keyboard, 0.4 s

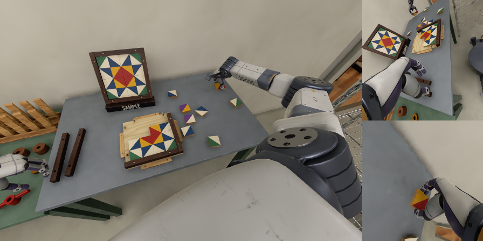R 237 563 709, 27 96 7, -26 0 96, 49, tips 15 14 124, 24 78 125, 6 78 125, -10 41 60, -21 40 54. L -466 471 126, 0 100 0, -65 -1 -76, 38, tips 15 -20 125, 24 -74 125, 6 -73 125, -10 -40 66, -21 -39 59. Base. Head -35 52. Camera 1432, 0 79 61, 100 0 0

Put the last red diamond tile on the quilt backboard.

R> a79 s54 x15 ring 0 0 -1 little -1 1 -2
